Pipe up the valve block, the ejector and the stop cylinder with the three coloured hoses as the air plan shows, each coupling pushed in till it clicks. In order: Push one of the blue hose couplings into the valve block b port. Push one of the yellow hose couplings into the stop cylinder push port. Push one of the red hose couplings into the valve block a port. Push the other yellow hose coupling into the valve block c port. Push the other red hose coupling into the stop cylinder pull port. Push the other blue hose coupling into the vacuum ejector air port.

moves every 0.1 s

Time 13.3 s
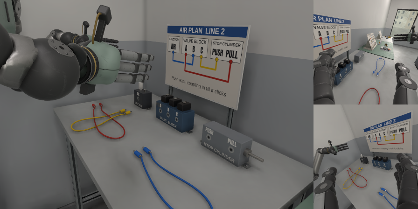C520 R480516374521507598595524478126t500425645i523574647m500574647r477574647e395540298 L444520490583507444444495417126t500576645i523426647m500426647r477426647e337564504

R499499500 L499499500
L500502502500499501500t500496500i500504500m500504500r500504500
L502505504500497503500t500492500i500508500m500508500r500508500e493498503
R498499501 L504511507501494505500t500490500i500510500m500510500r500510500e487495507
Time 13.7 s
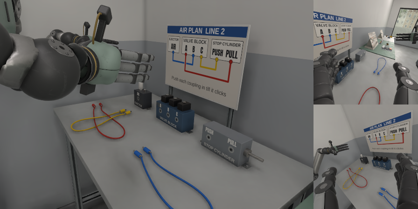C520 R480516374521507598595524478126t500425645i523574647m500574647r477574647e395540298 L445522491584509447447494415120t500570645i523432647m500432647r477432647e336564504

L507516510501491507500t500489500i500510500m500510500r500510500e484493509
L510519512501488510500t500491500i500510500m500510500r500510500e484491512
L511522513502487511500t500492500i500511500m500511500r500511500e491493510
L512523513502487511500t500494500i500511500m500511500r500511500
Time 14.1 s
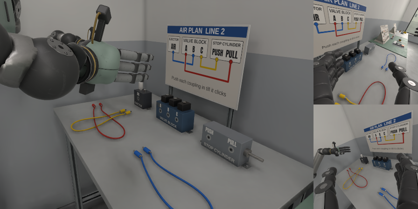C520 R479516375521507598595524478126t500425645i523574647m500574647r477574647e395540298 L450531497590523462463489408097t500560646i523445647m500445647r477445647e331560509

L513523514502486512500t500494500i500511500m500511500r500511500
L513523514502486512500t500494500i500511500m500511500r500511500
L512523514502486512500t500493499i500511500m500511500r500511500
L512524514502486512500t500491499i500512500m500512500r500512500
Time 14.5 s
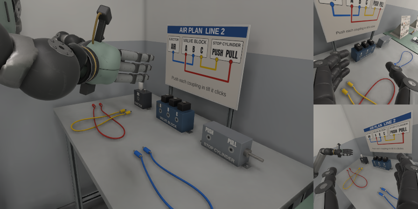C520 R480516374521507598595524478126t500425645i523574647m500574647r477574647e395540298 L456542503590540481486487402078t500553645i523458647m500458647r477458647e335561511

L513523514502486512500t500490500i500512500m500512500r500512500
L513523514502486512500t500490500i500512500m500512500r500512500
L513523514502486512500t500490500i500512500m500512500r500512500e528502504
L513523514502487511500t500490500i500512500m500512500r500512500e541511483
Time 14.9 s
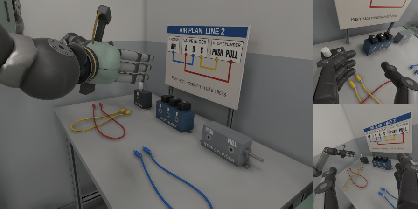C520 R479516375521507598595524478126t500425645i523574647m500574647r477574647e395540298 L462553510583556500508489401053t500543645i523472647m500472647r477472647e344561514

L514523514502487511500t500490500i500506500m500506500r500506500e553518460
L515523512502487511500t500489500i500506500m500506500r500506500e548513462
L515523512502487511500t500488500e537505475
L513523513502487511500t500488500e530501483
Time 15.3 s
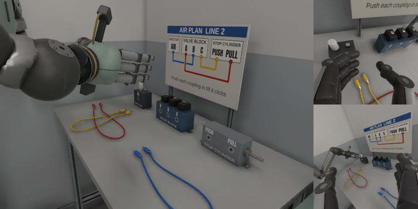C520 R480516374521507598595524478126t500425645i523574647m500574647r477574647e394540298 L469563516571568517528494404034t500531645i523479647m500479647r477479647e363566500

L512519514502487510500t500496499i500503499m500503499r500503499e535502468
L509513511501490509500t500487496i500507498m500507498r500507498e532502462
R499499500 L505509505500494506500t500497500i500500499m500500499r500500499e516500481
L502505503500496504500t500497500i500501500m500501500r500501500e501499504
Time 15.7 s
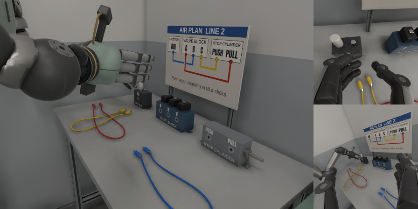C520 R480516374521507598595524478126t500425645i523574647m500574647r477574647e394540298 L473570519560575526541499409022t500522644i523482646m500482646r477482646e374567488

L500504504501497503500t500492498i500502499m500502499r500502499e497499512
L499503504t500500501i500498501m500498501r500498501e497499512
L499501502500499500500
hold
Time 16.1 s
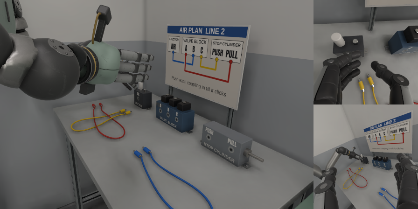C520 R479516375521507598595524478126t500425645i523574647m500574647r477574647e394540298 L473571521558576528543500410023t500521645i523481646m500481646r477481646e373566491

L499499500
L499499500500500500500
hold
hold
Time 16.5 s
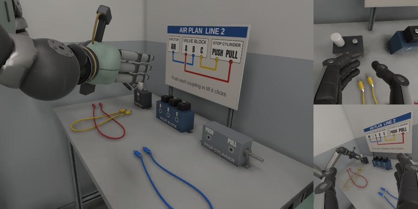C520 R480516374521507598595524478126t500425645i523574647m500574647r477574647e394540298 L473571520558577528543500410024t500522645i523480647m500480647r477480647e373566491

R498497501 L499497501e500498501
R498491501e501491500 L499491501e500491501
R499482501e501483500 L498483501e501484500
R499475500e502479500 L498475501e506480491
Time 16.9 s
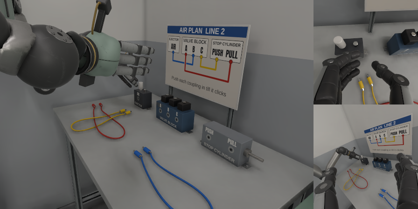C520 R480511374521507598595524478126t500425645i523574647m500574647r477574647e395537298 L473566520558577528543500410024t500522645i523480647m500480647r477480647e374563490

R498473501e503478500 L498473501e509479485
R498475501e502478500 L499475500e507479489
R499479501e501479500 L498478500e502479499
R498481501e500479500 L498481501e497479509
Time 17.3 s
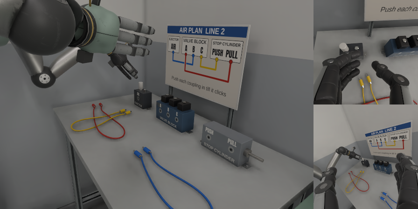C520 R480501374521507598595524478126t500425645i523574647m500574647r477574647e395527298 L473556520558576528543500410024t500522645i523480647m500480647r477480647e376554485

R498485501e498480500 L498486501e488479525
Le490488520
hold
hold
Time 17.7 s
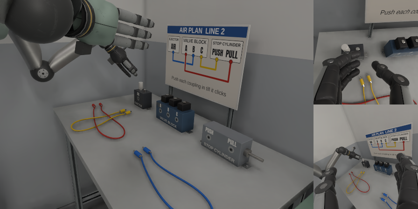C520 R479499375521507598595524478126t500425645i523574647m500574647r477574647e394522298 L473553521558577528543500410024t500522645i523480647m500480647r477480647e373549492

L501498500
hold
B500500501
B499498507
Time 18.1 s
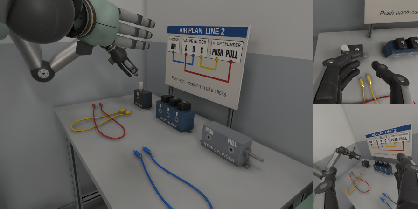C520 R480499375520507598595524479126t500425645i523574647m500574647r477574647e395522298 L473553521558577528543500410024t500522645i523480647m500480647r477480647e373549492

B498496518
B496493530
B495491541
B494488552
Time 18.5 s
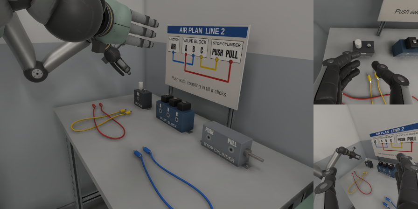C520 R482499384510507599596524488126t500425645i523574647m500574647r477574647e403523298 L461553529555577534552500415024t500522645i523480647m500480647r477480647e366549490

B494486561
B493484566
B492483572
B491482576
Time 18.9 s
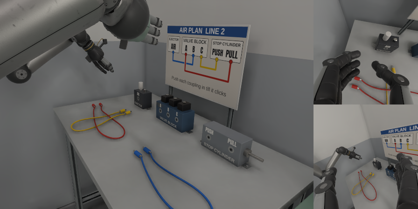C520 R485499404490507599597524508126t500425645i523574647m500574647r477574647e424522304 L434553541547577544569500427024t500522645i523480647m500480647r477480647e350549484

B492482579
B492482579
B492482576
B492483571
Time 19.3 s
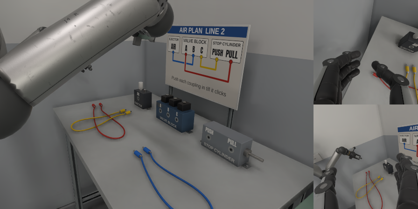C520 R483499426467507594592524530126t500425645i523574647m500574647r477574647e447522315 L402553548536577554583500445024t500522645i523480647m500480647r477480647e333549473

B493485565
B494487556
B494489548
B495492537
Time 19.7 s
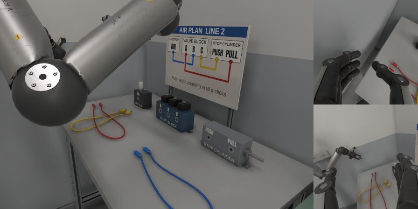C520 R478499441452507588586524545126t500425645i523574647m500574647r477574647e462522327 L379553548526577559591500459024t500522645i523480647m500480647r477480647e322549463

L498499499 B497495524
B499497512
hold
hold
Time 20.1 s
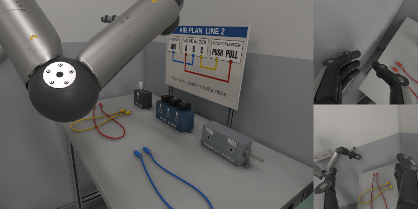C520 R477499444450507586585524548126t500425645i523574647m500574647r477574647e466522330 L374553548524577560593500462024t500522645i523480647m500480647r477480647e320549459

hold
hold
hold
Ri500503499r500503499
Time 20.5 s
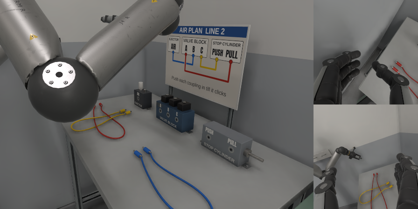C520 R477499444450507586585524548126t500425645i523574647m500574647r477574647e466522330 L374553548524576560593500462024t500522645i523480647m500480647r477480647e320549459

Ri500511495r500511495
Ri500517491r500517491
Ri500521487r500521487
Ri500517489r500517489
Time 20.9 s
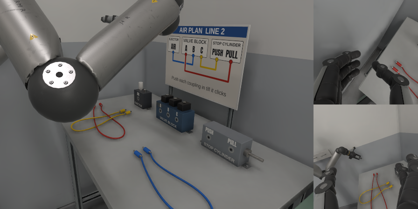C520 R477499444450507586585524547126t500425645i523592637m500574647r477592637e466522330 L374553548524577560593500462024t500522645i523480647m500480647r477480647e320549459

Ri500511492r500511492
Ri500508494r500508494
hold
hold
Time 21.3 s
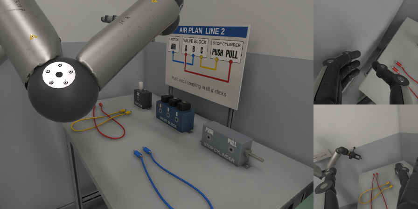C520 R477499444450507586585524547126t500424645i523603629m500574647r477603629e466522330 L374553548524577560593500462024t500522645i523480647m500480647r477480647e320549459

R500501499499500499500t500504500m500496500
R503505499498499498500t500507500m500493500
R506509499496499497500t500510500m500490500
R508512498495499496500t500511500m500490500
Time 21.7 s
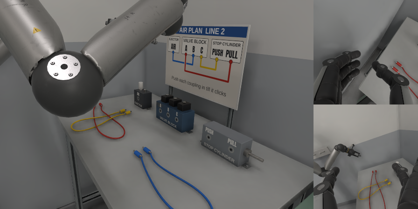C520 R480502444449512585585523547114t500433645i523603629m500565647r477603629e468520330 L374553548524577560593500462024t500522645i523480647m500480647r477480647e320549459

R510515497494499494500t500509500m500490500
R511517497493499493500t500508499m500490499
R513518498492498493500t500506499m500489499
R513518498491498493500t500506500m500489500e518473496
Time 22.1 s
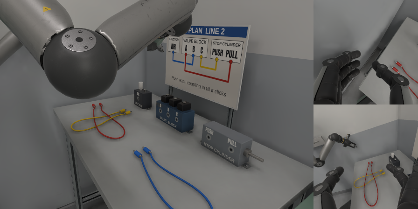C520 R486510443449526582586520547092t500442645i523603629m500552646r477603629e474512328 L374553548524577560593500462024t500522645i523480647m500480647r477480647e320549459

R513519497491499493500t500507500m500489500e518468493
R512519497492499493500t500508500m500489500e516468494 Le498499502
R512518498493498493500t500509500m500488500
R512519498492498493500t500509500m500488500
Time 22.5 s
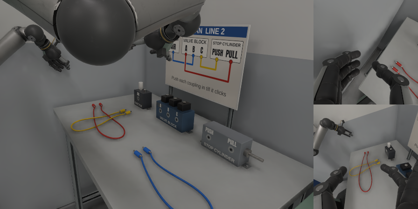C520 R492519442450540577586517547071t500450645i523603629m500539646r477603629e481499326 L374553548524576560593500462024t500522645i523480647m500480647r477480647e320549459

R512520497492499493500t500509500m500488500
R513520497492499493500t500509500m500488500
R512521496492498493500t500509500m500488500
R511521494492498493500t500509500m500494500
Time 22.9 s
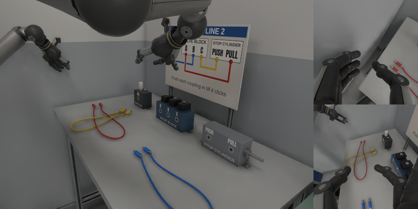C520 R498529440453554570587515548048t500459645i523603629m500525647r477603629e486490328 L374553548524577560593500462024t500522645i523480647m500480647r477480647e320549459

R510523492492498493500t500510500m500495500
R509524492493498492500t500511500m500497500e507486506
R508525491493499493500t500512499m500497500e505490505
R506525490493499494500t500512499
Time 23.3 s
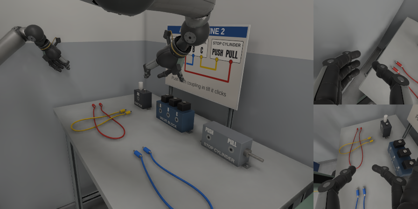C520 R503540437457566562587511548033t500471645i523603629m500521646r477603629e489483330 L374553548524577560593500462024t500522645i523480647m500480647r477480647e319549459

R505525488494498493500t500509498i500498501m500486496r500498501
R504525487495498494500t500501500i500499500m500499500r500499500
R502526486495498494500t500501501m500502501
R500524486495498495500t500502501i500502499r500502499
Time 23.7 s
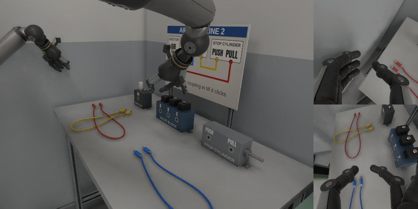C520 R505552431461574555586508550025t500475645i523602629m500518646r477602629e490481331 L374553548524577560593500462024t500522645i523480647m500480647r477480647e320549459

R498524484496498496500i500501500r500501500
R497524484497498496500
R496525482497498496500
R496523483497498496500
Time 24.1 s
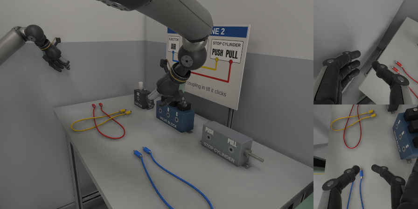C520 R505563424464579550585506553024t500478645i523603629m500520647r477603629e490481330 L374553548524577560593500462024t500522645i523480647m500480647r477480647e320549459

R496523483497498496500
R496524483497498496500e498500497
R496523483497499497500e498500497
R496520485498499497500
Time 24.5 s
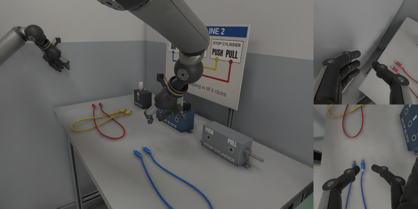C520 R504574417466582545584504555024t500478645i523602629m500520647r477602629e489481329 L374553548524577560593500462024t500522645i523480647m500480647r477480647e320549459

R496518486498499497500
R497514488498499497500
R497510492499499498500
R497507494
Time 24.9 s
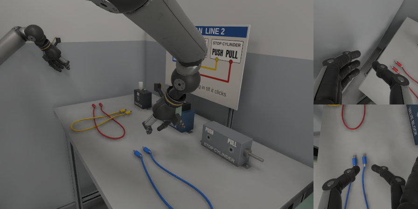C520 R503580413468584543583502556024t500478645i523602629m500520647r477602630e488482327 L374553548524577560593500462024t500522645i523480647m500480647r477480647e320549459

R498504496
hold
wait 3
R498498499
R497497499
